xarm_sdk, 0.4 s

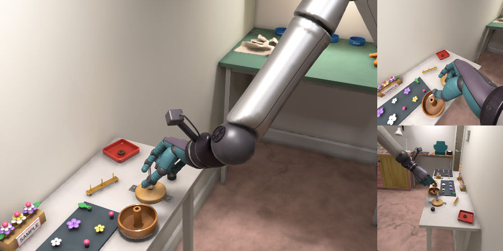R 651 40 113, 68 14 -72, 18 -98 -1, 22, tips 15 21 125, 15 72 126, 6 44 74, -10 40 66, -21 39 60. Camera 507 717 640, 7 -86 -51, -100 -8 0
arm.set_servo_cartesian([651.0, 40.2, 113.4, -179.0, -44.0, 9.8])
arm.set_gripper_position(192)
arm.move_thumb(14.8, 21.3, 124.7)
arm.move_index(15.1, 72.3, 125.8)
arm.move_middle(6.3, 43.7, 74.0)
arm.move_ring(-9.6, 40.3, 66.1)
arm.move_little(-20.9, 39.4, 59.7)

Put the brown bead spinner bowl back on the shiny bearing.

arm.set_servo_cartesian([662.8, 79.7, 76.7, -179.7, -52.1, 17.4])
arm.set_gripper_position(169)
arm.move_thumb(14.9, 23.6, 124.5)
arm.move_index(15.2, 70.1, 125.8)
arm.move_middle(6.3, 43.8, 73.7)
arm.move_ring(-10.6, 40.3, 66.1)
arm.move_little(-21.6, 39.1, 58.9)
